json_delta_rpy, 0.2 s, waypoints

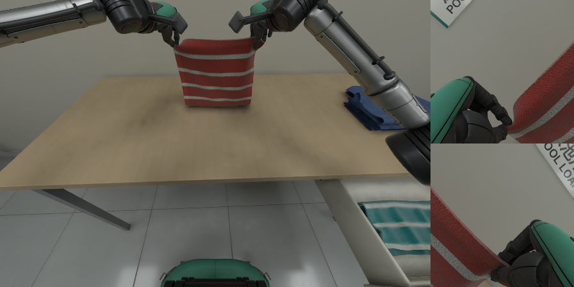R 718 -123 1073, 58 -10 -81, 81 21 55, 0, tips 14 39 126, 19 53 126, 4 52 127, -12 47 122, -27 49 109. L 724 128 1068, 58 1 -81, -78 27 -56, 0, tips 8 -44 122, 19 -51 124, 7 -45 63, -10 -43 56, -22 -42 51. Base. Head 0 35. Camera 189 0 1198, 66 0 -75, 0 -100 0

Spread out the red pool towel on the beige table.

{"right": {"position": {"x": -15.9, "y": 1.0, "z": -13.7}, "rotation": {"roll": 0.1, "pitch": -0.7, "yaw": 0.0}, "thumb": {"thumb_x": 2.6, "thumb_y": 24.8, "thumb_z": -8.8}, "index": {"index_x": 0.1, "index_y": -15.4, "index_z": -5.4}, "middle": {"middle_x": 0.5, "middle_y": -8.4, "middle_z": -4.3}, "ring": {"ring_x": 0.0, "ring_y": -0.1, "ring_z": 0.0}, "little": {"little_x": 0.0, "little_y": 0.8, "little_z": -0.4}}, "left": {"position": {"x": -14.9, "y": 0.0, "z": -13.7}, "rotation": {"roll": -0.4, "pitch": -0.7, "yaw": -0.5}, "thumb": {"thumb_x": 8.6, "thumb_y": -15.8, "thumb_z": -6.3}, "index": {"index_x": 0.6, "index_y": 15.9, "index_z": -7.9}, "middle": {"middle_x": 0.0, "middle_y": -0.1, "middle_z": 0.0}, "ring": {"ring_x": -0.1, "ring_y": -0.3, "ring_z": -0.2}, "little": {"little_x": 0.4, "little_y": 0.0, "little_z": 0.0}}, "base": {"forward": -0.1, "left": 0.0, "turn_left": 0.0}, "head": {"pan": -0.4, "tilt": 0.0}}
